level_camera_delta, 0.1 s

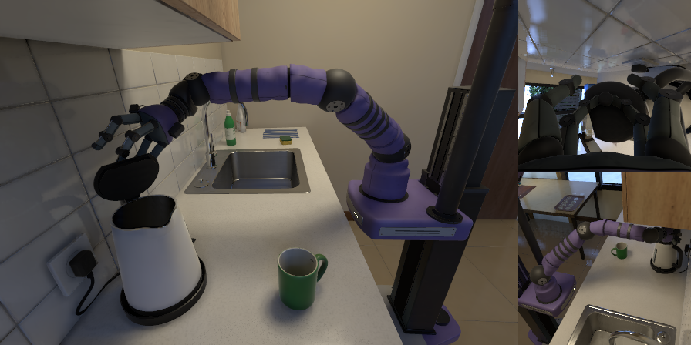R -278 151 421, -49 43 -76, -8 84 53, 65, tips 19 -40 147, 18 41 146, -18 15 147, -18 -13 146. Camera 449, -2 41 91, 100 5 0

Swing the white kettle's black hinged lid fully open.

R492500509487505490501t500500500i500500500m500485494r500510496
